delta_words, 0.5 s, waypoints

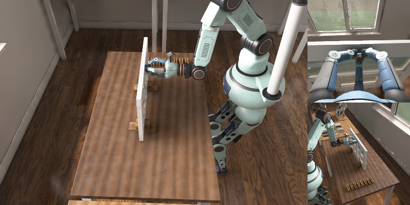R -33 814 1008, -99 5 12, 13 50 85, 5, tips 0 -9 143, 8 7 144, -9 6 144. Base. Camera 1097, 0 72 69, 100 0 0

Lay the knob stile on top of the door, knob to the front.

R down 9 tipaway 1 open 1t499504499i477489482m521495488 B500500500
